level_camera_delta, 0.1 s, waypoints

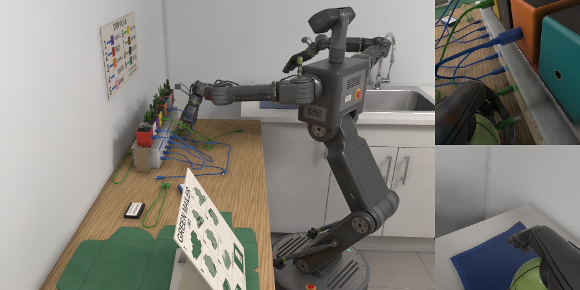R 398 566 2193, -37 91 -22, -51 0 86, 96, tips 15 -12 123, 21 106 124, 4 106 125, -13 107 122, -28 104 102. L -187 747 1822, -40 91 12, 6 -11 99, 2, tips 18 -34 106, 18 -57 108, 6 -45 63, -10 -43 56, -22 -41 51. Base. Camera 764, 0 41 91, 100 1 0

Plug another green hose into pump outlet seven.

R500500500501499500500t500500500i500500500 L496499500500499500498t500495498i501505497m500501500r500500500l501501501 B500500500
